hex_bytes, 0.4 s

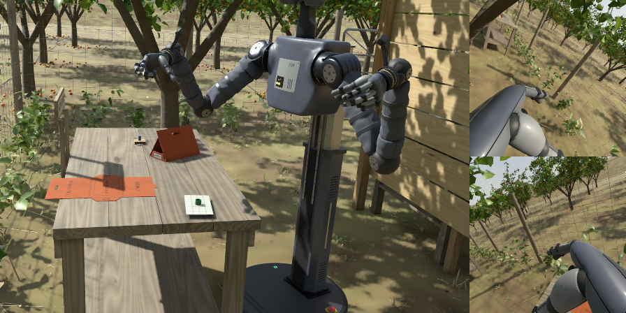R -247 215 1621, 30 48 -83, -88 -20 -43, 96, tips 15 -12 123, 24 105 124, 6 106 125, -10 40 66, -21 39 60. L 294 189 1251, -91 40 -5, -5 0 100, 96, tips 15 12 123, 24 -105 124, 6 -106 125, -10 -40 66, -21 -39 60. Base. Camera 616, 2 29 96, 100 -7 0

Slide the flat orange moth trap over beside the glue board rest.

7CD7858088C59458BD0C080287080C80776380E80278D8008008008008008008007D88598CE7BE7CB8CC000800800800800800800800800800800800800800800800800800800
